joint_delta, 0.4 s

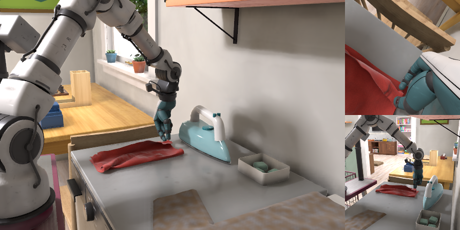R joints -41 37 -12 98 17 45 -77, 748 196 889, 6 -53 -85, -9 84 -53, 7, tips 16 30 123, 16 62 125, 7 42 68, -10 41 60. Camera 358 -849 1288, 35 89 -27, 93 -37 1

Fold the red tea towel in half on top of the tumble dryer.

R504495500504499501496516t499490502i499511501m500501506r500499506
